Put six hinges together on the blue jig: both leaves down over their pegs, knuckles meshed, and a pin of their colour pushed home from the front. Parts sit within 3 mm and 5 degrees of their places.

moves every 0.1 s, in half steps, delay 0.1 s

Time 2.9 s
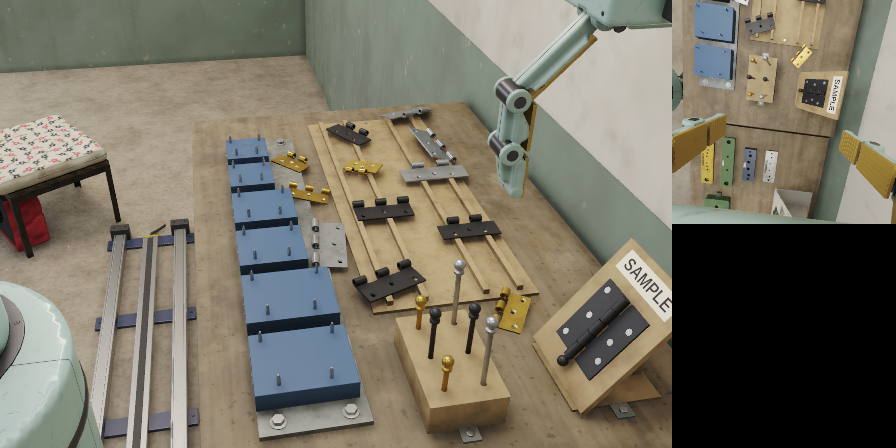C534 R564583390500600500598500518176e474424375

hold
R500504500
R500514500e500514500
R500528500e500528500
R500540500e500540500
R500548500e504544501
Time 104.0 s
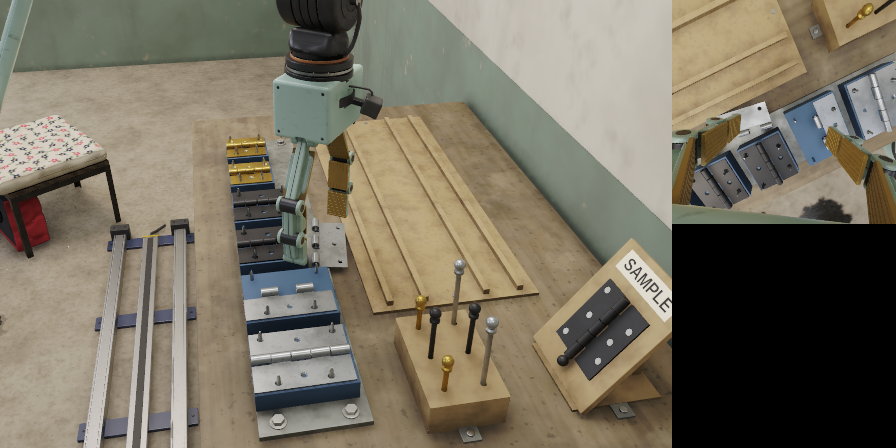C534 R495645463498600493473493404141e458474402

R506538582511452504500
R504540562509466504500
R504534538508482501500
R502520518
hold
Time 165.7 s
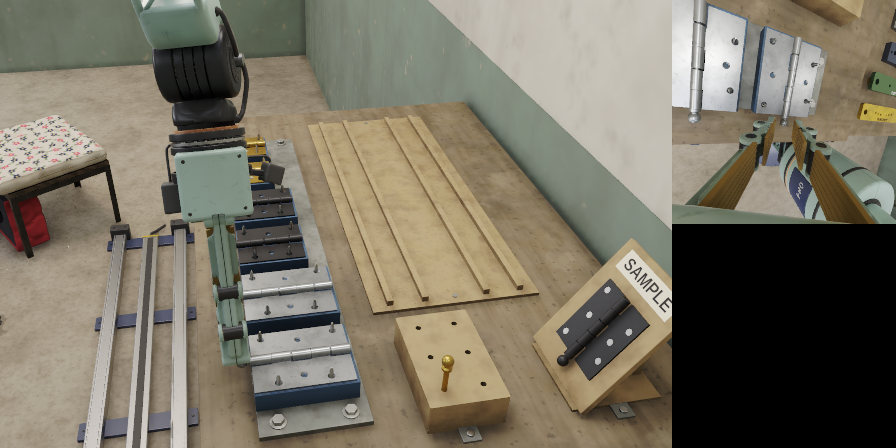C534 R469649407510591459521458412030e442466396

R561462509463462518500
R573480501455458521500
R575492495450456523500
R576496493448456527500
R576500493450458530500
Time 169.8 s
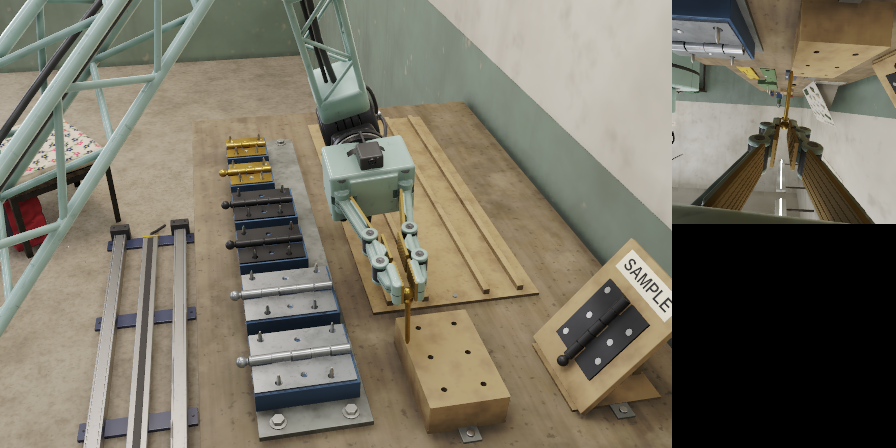C534 R519629413519516403598490518013e476516438

R416514598541510473500
R417514601543514474500
R417514601542516476500
R418514599541516478500
R418516599541518478500
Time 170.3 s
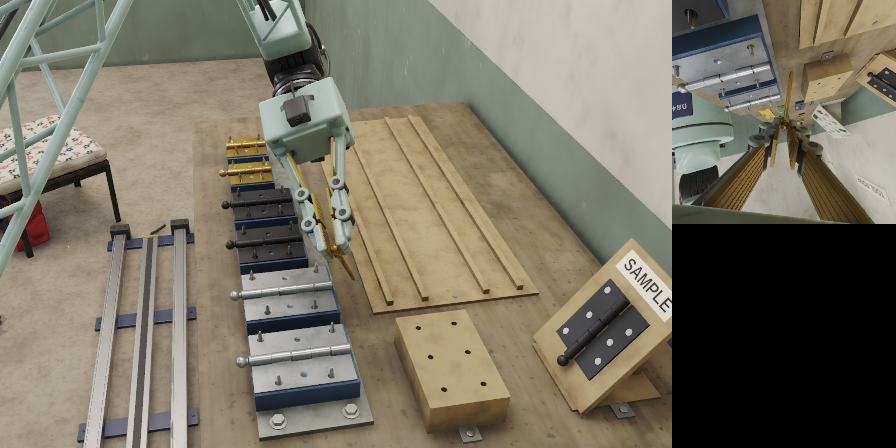C534 R497633439519543412593463502013e457508441

R418516599541520478500
R417516601542520480500
R417514601542522482500
R417514601542524482500
R417514601542526482500
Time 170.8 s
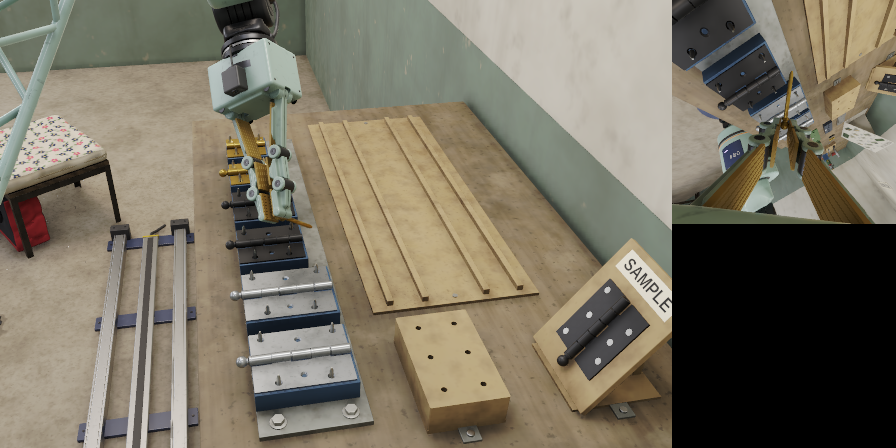C534 R476636465517567428581449471013e442501440

R417514601543526485500
R417514601544526487500
R417514601543528489500
R416514602542530491500
R419516601542530493500
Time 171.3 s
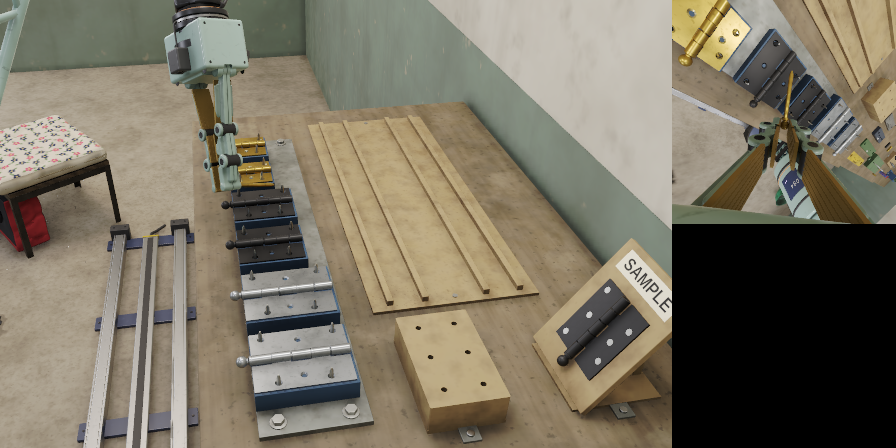C534 R452640494514587453560455434013e427497439

R416514602541532495500
R417514601542532497500
R419514601542532497500
R419514601541532499500
R418516605540532501500
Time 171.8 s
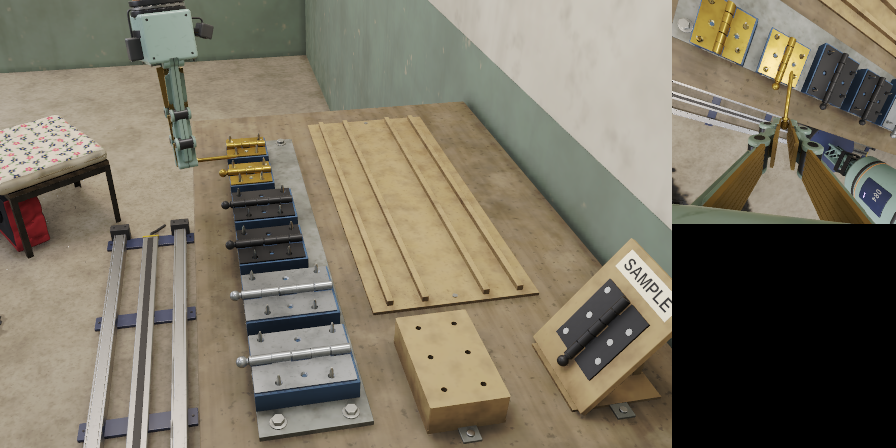C534 R430644521511598481535478409013e416496439

R424520605537528504500
R437528604531522504500
R470542587522514504500
R502550565514508503500
R523538539
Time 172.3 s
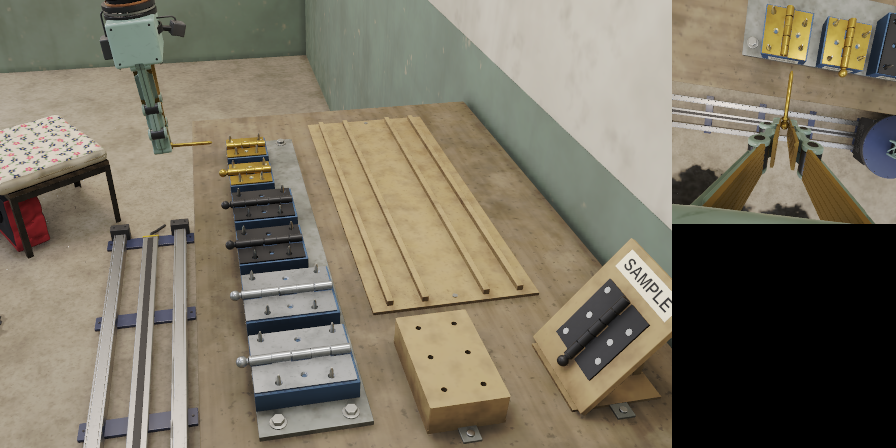C534 R417651543508600498519497402013e411501444

R525518518
R517504505
hold
hold
hold
